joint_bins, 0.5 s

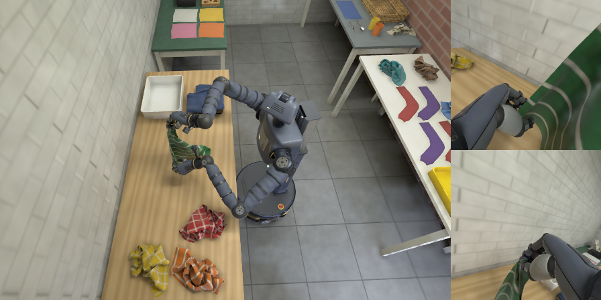R joints 129 3 -96 71 60 -104 110, 628 -21 442, 57 -8 -82, 53 -72 44, 0, tips 17 46 122, 21 56 126, 4 51 125, -13 48 121, -28 49 109. L joints 66 31 -63 106 24 -68 121, 647 24 168, 43 -70 -57, -85 -53 0, 15, tips 15 -32 124, 21 -62 125, 4 -63 125, -13 -62 122, -28 -64 109. Torso joints 587. Base. Camera 481 768 1423, -9 -52 -85, -98 18 -1

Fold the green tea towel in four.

128 128 128 128 128 128 128 0 128 128 128 128 128 128 128 128 128 128 128 128 128 128 128 128 128 128 128 128 128 128 13 128 124 128 128 131 128 128 132 128 128 131 128 128 131 128 128 128 128 128
